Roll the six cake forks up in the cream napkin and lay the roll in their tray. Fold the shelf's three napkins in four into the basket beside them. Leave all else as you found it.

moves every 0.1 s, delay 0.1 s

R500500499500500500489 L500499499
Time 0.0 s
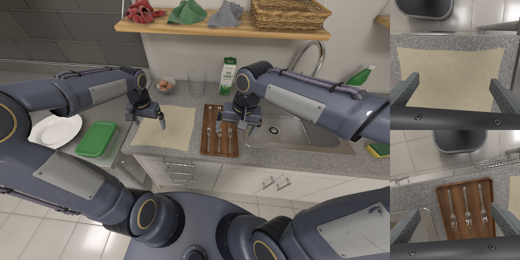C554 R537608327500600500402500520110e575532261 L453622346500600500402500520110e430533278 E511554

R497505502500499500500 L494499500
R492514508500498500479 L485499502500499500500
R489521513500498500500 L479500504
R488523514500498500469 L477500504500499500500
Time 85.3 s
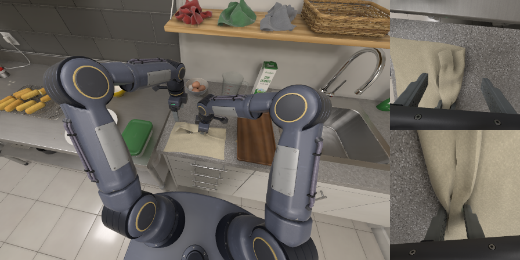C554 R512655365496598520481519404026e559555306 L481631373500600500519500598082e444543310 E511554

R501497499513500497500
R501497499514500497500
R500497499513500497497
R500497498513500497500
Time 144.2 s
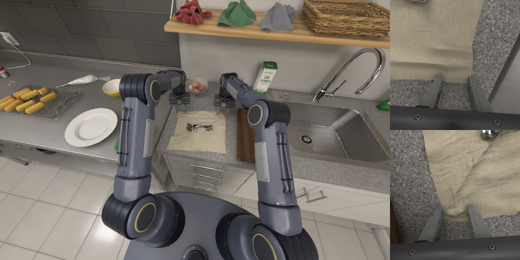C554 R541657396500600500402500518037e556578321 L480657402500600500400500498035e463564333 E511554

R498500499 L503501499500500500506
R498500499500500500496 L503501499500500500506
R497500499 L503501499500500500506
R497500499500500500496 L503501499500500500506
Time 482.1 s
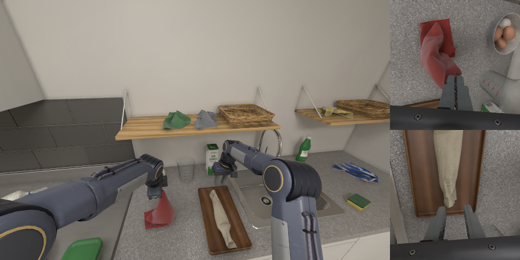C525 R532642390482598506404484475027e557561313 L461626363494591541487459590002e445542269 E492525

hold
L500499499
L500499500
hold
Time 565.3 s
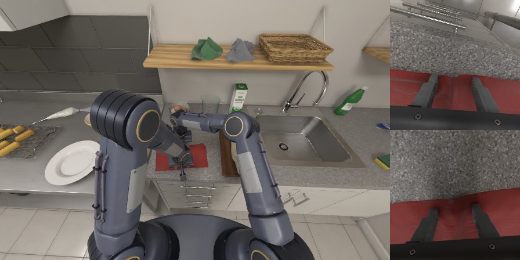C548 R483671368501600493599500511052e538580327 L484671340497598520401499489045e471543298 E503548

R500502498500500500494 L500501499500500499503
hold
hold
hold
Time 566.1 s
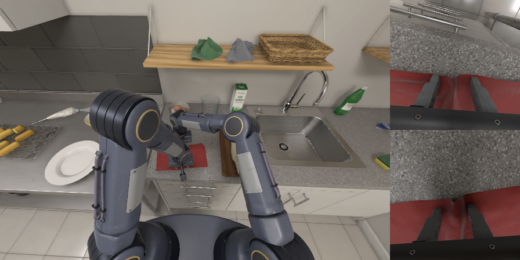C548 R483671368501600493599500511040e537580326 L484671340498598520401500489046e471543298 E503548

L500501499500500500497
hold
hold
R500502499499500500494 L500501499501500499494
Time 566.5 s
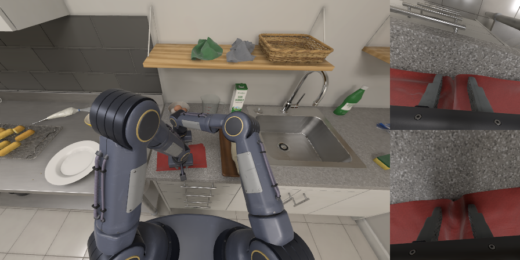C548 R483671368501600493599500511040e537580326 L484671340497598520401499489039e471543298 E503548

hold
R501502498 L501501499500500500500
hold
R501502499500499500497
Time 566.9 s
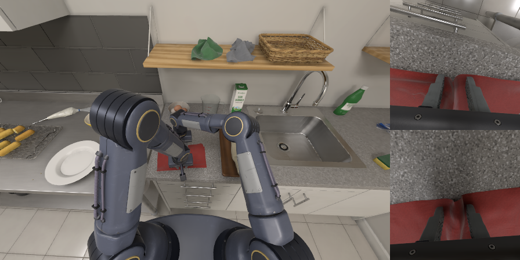C548 R483671368501600493599500511034e537580326 L484671340497598520401500489033e471543297 E503548

hold
hold
R500502498500500500494 L500501499500500499494
hold
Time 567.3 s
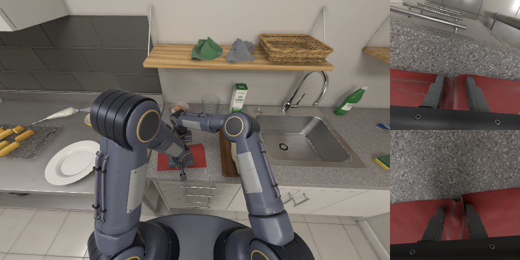C548 R483671368501600493599500511026e538580327 L484671340497598520401500489033e471543298 E503548

hold
hold
hold
hold
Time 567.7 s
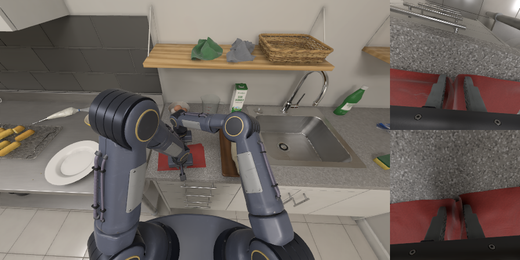C548 R483671368501600493599500511026e538580326 L484671340498598520401500489027e471543298 E503548

R501502498500500499494 L501501499500500500494
hold
L501501499500500500497
R501502499499500500500
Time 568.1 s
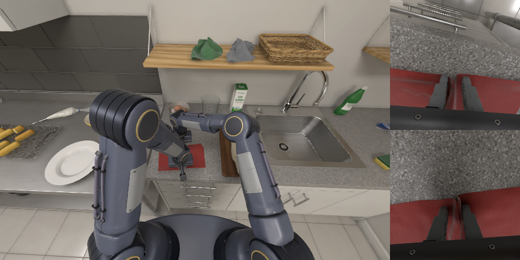C548 R483671368501600494599500511020e537580326 L484671340498598520401500489018e471543298 E503548

R501502499499500500494 L500501499500500500494
hold
R501502498500500500497
hold
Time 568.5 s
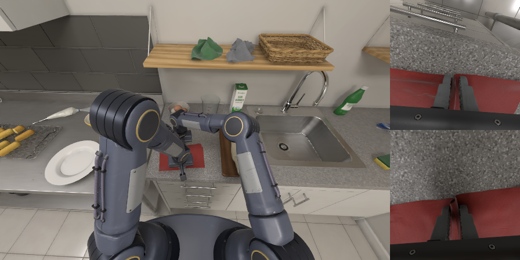C548 R483671368501600493599500511012e537580326 L484671340497598520401500489012e471543298 E503548

hold
hold
R501502498500500499496 L501501499500500500496
hold
hold
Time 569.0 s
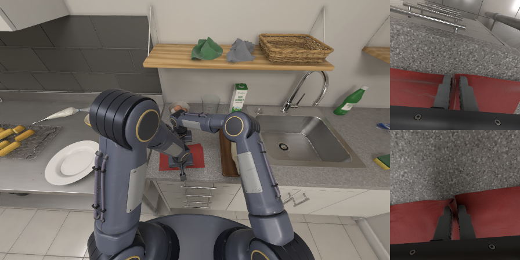C548 R483671368501600493599500511010e537580326 L484671340497598520401500489012e471543298 E503548

hold
R501502498499500500497 L500501499501500500497
R501502498499500500505
R501502499500500500504 L500501499500500500500
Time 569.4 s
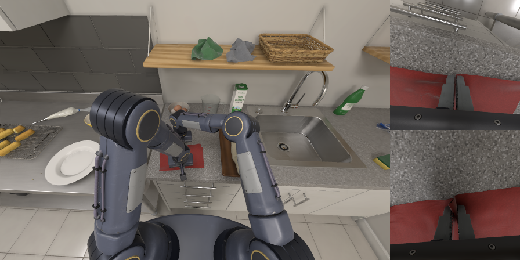C548 R483671368501600493599500511008e537580326 L484671340497598521401500489003e471543297 E503548

hold
L500501499500500500497
hold
hold
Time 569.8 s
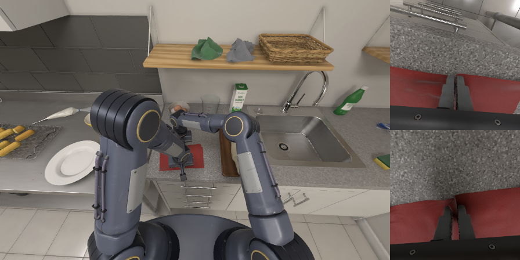C548 R483671368501600493599500511008e537580326 L484671340498598521401500489003e471543297 E503548

L499501499500500500504
hold
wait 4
R501494498 L500493499
R501486498 L500485499
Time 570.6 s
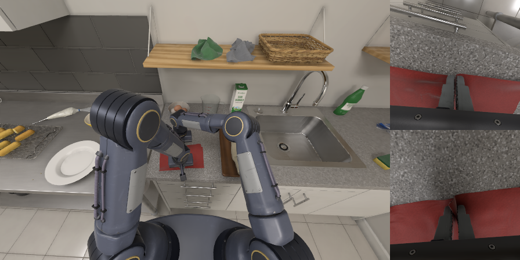C548 R483671368501600493599500511008e537580326 L484671340498598521401500489003e471543297 E503548

R499479498 L500480499
R499477499 L500480498
R500479499 L500480499
R501481499 L500481499
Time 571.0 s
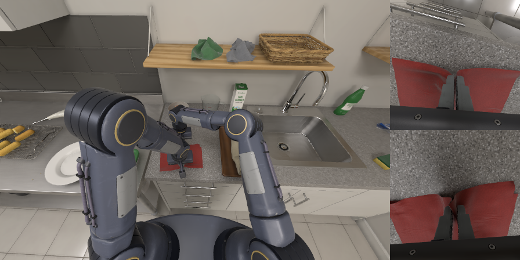C548 R483663368501600493599500511008e538577325 L484663340498598521401500489003e466539293 E503548

R501487499 L501488499
L501496499
hold
L500500499
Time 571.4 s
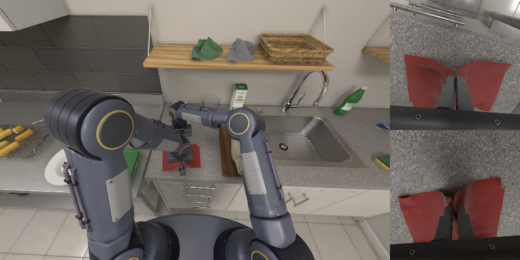C548 R483659368501600493599500511008e539574324 L484659340498598521401500489003e463537289 E503548

hold
R500500499500500500490
hold
hold
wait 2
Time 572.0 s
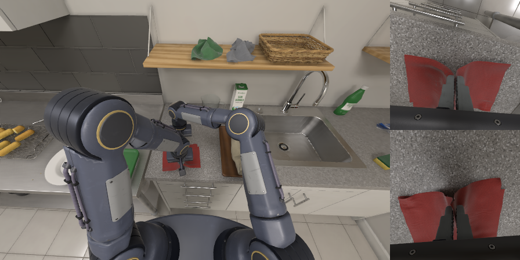C548 R483659368501600493599500511003e539574324 L484659340498598521401500489003e463537289 E503548

hold
hold
R500483499 L500483499
R500466500 L500467500500500499500
R500460500 L500461500
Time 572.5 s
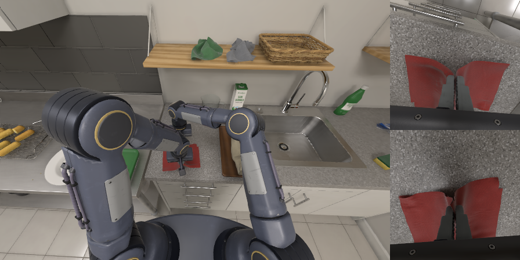C548 R483657368501600493599500511003e539573323 L484657340497598521401500489003e461536287 E503548

R500464500 L501464500
R501469501 L501468501
R501473502500501500500 L500473502500501500500
R503477502499507501500 L500478503500507500500
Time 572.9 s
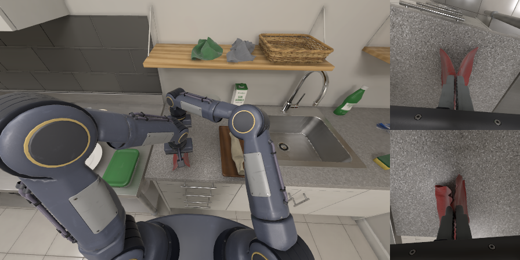C548 R483642369501600493599500511003e539568320 L484642341499598521401501489003e452533279 E503548

R505482502499513502500 L501482503500514501500
R510484503499517502500 L501484504501517501500
R514486503499517501500 L501486505501517501500
R517488503499517501500 L500488506500517502500
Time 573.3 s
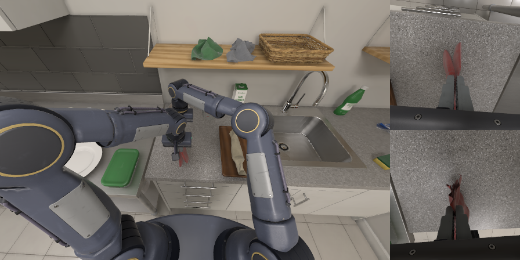C548 R485633370497600492600502495003e541566319 L484633343501598521400500506003e446532277 E503548

R519489504499518502500 L500489507500517502500
R520489503499518502500 L501489508501517502500
R521488503499517502500 L501488508501518501500
R520487501499517501500 L501487508501518501500
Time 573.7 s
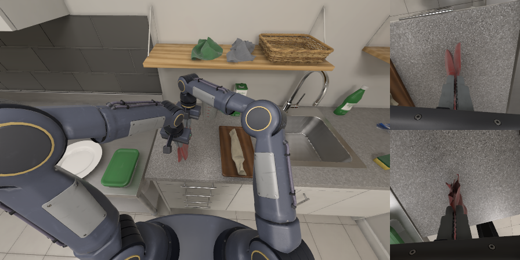C548 R493629372493599492595504469003e547562317 L484629346504598521405497531003e443533277 E503548

R519486500499517502500 L501487508501517502500
R517485499501517503500 L502485509503517503500
R516484499504517504500 L503484509504517504500
R517482499505517505500 L504482511505517505500
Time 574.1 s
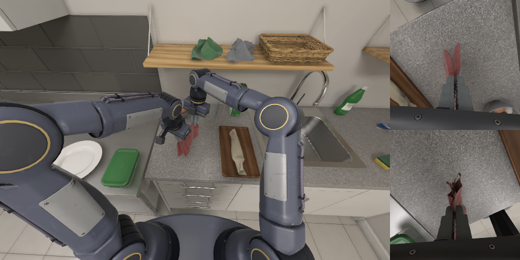C548 R501623373488599493584507447003e554558313 L485623350507597521416494554003e441533278 E503548

R517482499505516506500 L505482511506516505500
R517482500505517506500 L505482512506516505500
R516481500505517505500 L505481512506517505500
R515480499505517505500 L505480512506517505500
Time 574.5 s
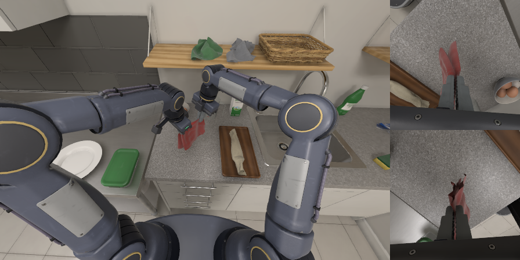C548 R508616373480598505567518428003e563550305 L486616355506596527432484572003e441533278 E503548

R515479499505517505500 L506480512506517504500
R514478500505517506500 L506479512506517504500
R512478500505516505500 L505478512506517505500
R510478500507514504500 L505478512508515504500
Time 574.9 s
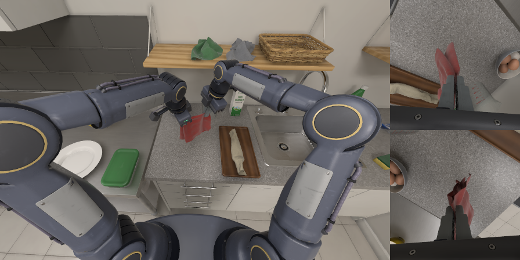C548 R514607373475595518546528416003e569544296 L489607361507594534454473585003e441533278 E503548

R509477500509512503500 L505478512510513503500
R509476500510512503500 L505476512511512502500
R509475500510512502500 L506475512511512502500
R509475500510512502500 L506474512511512502500
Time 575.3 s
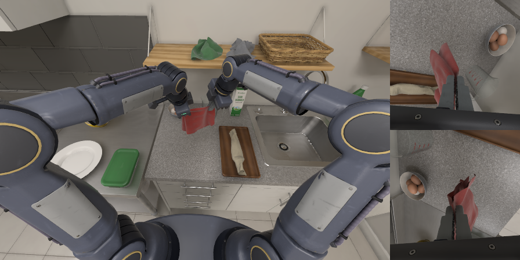C548 R518598374475591534527540412003e572539286 L491598366510589544473460588003e440533278 E503548

R508474499511512502500 L505475511510511502500
R507472499511512502500 L505473512510512502500
R506472499510512502500 L505472511511512502500
R505471501510512502500 L504471510511512501500
